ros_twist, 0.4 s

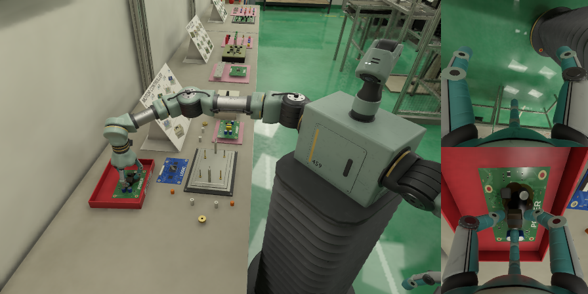R 557 -554 32, 0 0 -100, -40 92 0, 38, tips 0 -27 146, 23 13 146, -23 14 146. L 299 396 311, 0 0 -100, 0 -100 0, 142, tips 0 82 147, 71 -41 147, -71 -41 147. Base. Camera 739 318 823, -47 -64 -61, -82 58 1

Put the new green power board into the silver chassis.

right_twist: {linear: {x: -0.100, y: 0.037, z: 0.120}, angular: {x: 0.00, y: 0.00, z: 0.29}}
right_gripper: {position: 0.038}
right_thumb: {thumb_x: 0.000, thumb_y: 0.000, thumb_z: 0.000}
right_index: {index_x: 0.000, index_y: 0.000, index_z: 0.000}
right_middle: {middle_x: 0.002, middle_y: -0.001, middle_z: 0.003}
left_twist: {linear: {x: 0.000, y: 0.000, z: 0.000}, angular: {x: 0.00, y: 0.00, z: 0.00}}
left_gripper: {position: 0.142}
left_thumb: {thumb_x: 0.000, thumb_y: 0.000, thumb_z: 0.000}
left_index: {index_x: 0.000, index_y: 0.000, index_z: 0.000}
left_middle: {middle_x: 0.000, middle_y: 0.000, middle_z: 0.000}
cmd_vel: {linear: {x: 0.000, y: 0.000}, angular: {z: 0.000}}
